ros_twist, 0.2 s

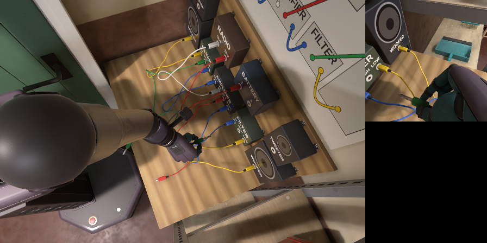R 538 -109 149, 56 22 -80, 10 -97 -20, 1, tips 16 35 124, 16 58 126, 7 45 63, -10 43 56, -22 42 51. Base. Camera 404 -234 892, 15 27 -95, 92 -38 4

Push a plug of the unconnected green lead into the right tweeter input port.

twist: {linear: {x: 0.187, y: -0.024, z: -0.064}, angular: {x: 0.05, y: -0.03, z: 0.09}}
gripper: {position: 0.000}
thumb: {thumb_x: 0.003, thumb_y: 0.017, thumb_z: -0.011}
index: {index_x: 0.004, index_y: -0.021, index_z: -0.015}
middle: {middle_x: 0.000, middle_y: 0.000, middle_z: 0.000}
ring: {ring_x: 0.000, ring_y: 0.000, ring_z: 0.000}
little: {little_x: 0.000, little_y: 0.000, little_z: 0.000}
cmd_vel: {linear: {x: 0.000, y: 0.000}, angular: {z: 0.00}}
